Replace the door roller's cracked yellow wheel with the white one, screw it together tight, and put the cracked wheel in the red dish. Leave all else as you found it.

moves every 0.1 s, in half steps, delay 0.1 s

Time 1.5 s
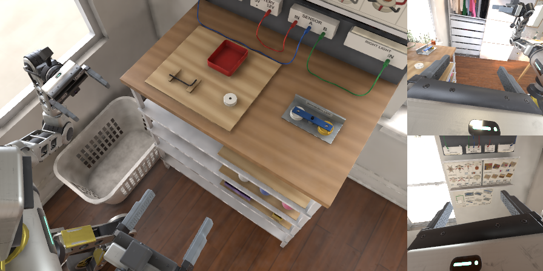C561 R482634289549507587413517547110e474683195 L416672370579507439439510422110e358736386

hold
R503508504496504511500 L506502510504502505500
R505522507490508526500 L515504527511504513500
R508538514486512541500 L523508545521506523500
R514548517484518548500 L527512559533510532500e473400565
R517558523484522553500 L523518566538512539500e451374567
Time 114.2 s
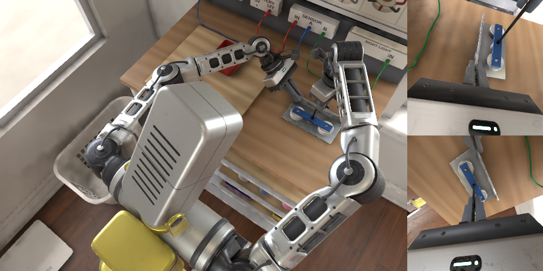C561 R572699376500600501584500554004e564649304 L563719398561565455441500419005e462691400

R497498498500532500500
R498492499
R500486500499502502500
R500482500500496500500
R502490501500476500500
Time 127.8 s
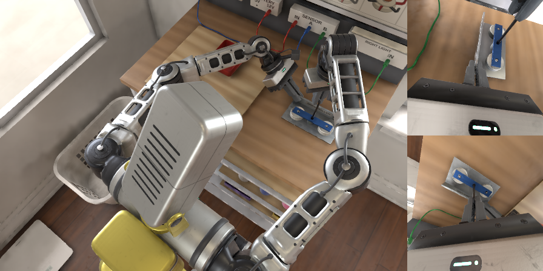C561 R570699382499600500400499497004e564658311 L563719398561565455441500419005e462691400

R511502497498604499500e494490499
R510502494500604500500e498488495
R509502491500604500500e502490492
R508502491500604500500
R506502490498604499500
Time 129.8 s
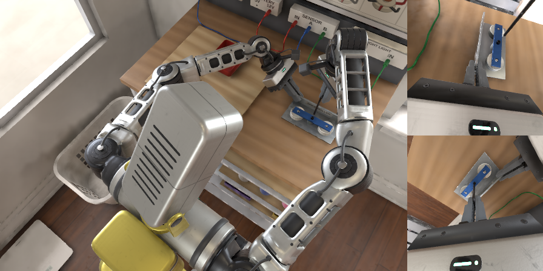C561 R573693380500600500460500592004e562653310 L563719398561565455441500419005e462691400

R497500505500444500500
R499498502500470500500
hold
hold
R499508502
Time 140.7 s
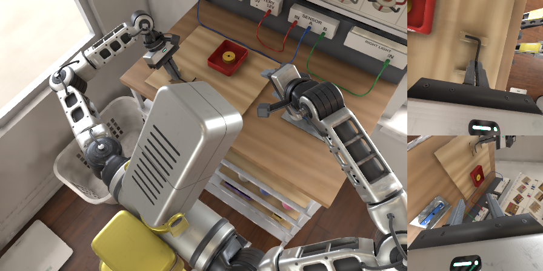C561 R531662372472565571451427547050e577650272 L464719424537589473441500420004e386688399

hold
hold
L498502499500498500519
hold
L500502500
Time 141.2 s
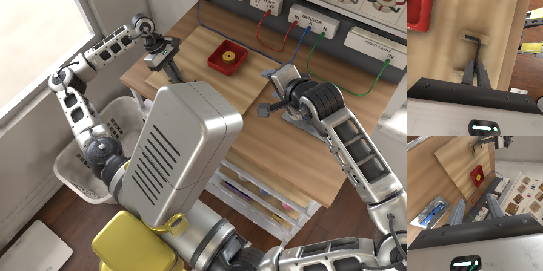C561 R531662372472565571451427547050e577650272 L464721424537589473441500419023e386688398

hold
L497492501
L493480505
L485464510
L481452514500502500503
L480438516500502500516
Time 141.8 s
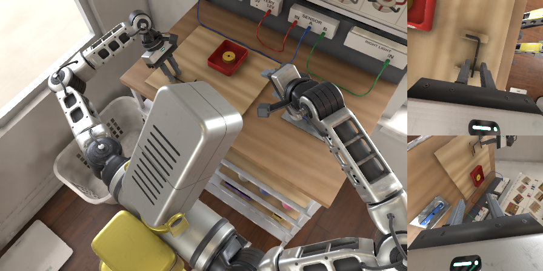C561 R531661372472565571451427547050e577650272 L462717425538589473441500419023e386687398

Re499500502 L481428514e512478507
L481424513499500502514
L484426512
L488438509500500500506
L492456507
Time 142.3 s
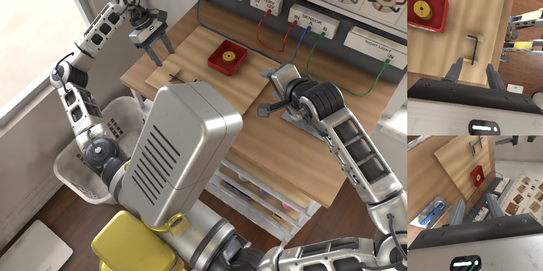C561 R531661372472565571451427547050e577650272 L457697429537589472441500419053e390682400

L494474503
L496490503
hold
hold
hold
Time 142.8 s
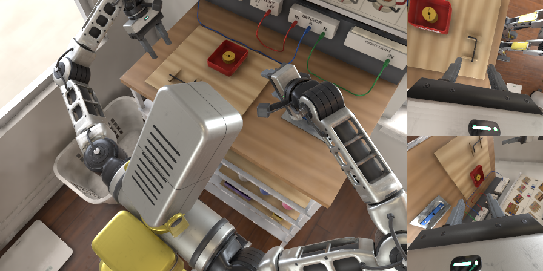C561 R531661372472565571451427547050e577650272 L455691430537589473441500419059e392680401

hold
hold
hold
hold
hold
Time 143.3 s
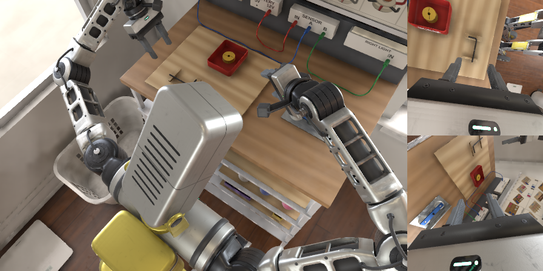C561 R531661372472565571451427547050e577650272 L455691430537589473441500419059e392680401

hold
hold
hold
hold
hold
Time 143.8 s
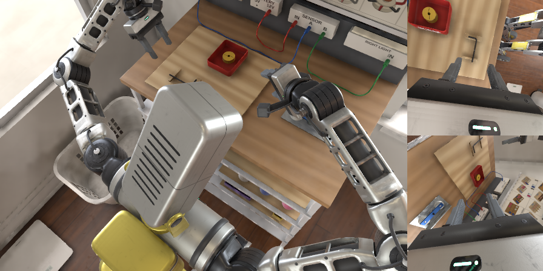C561 R531661372472565571451427547050e577650272 L455691430537589473441500419059e392680401

done
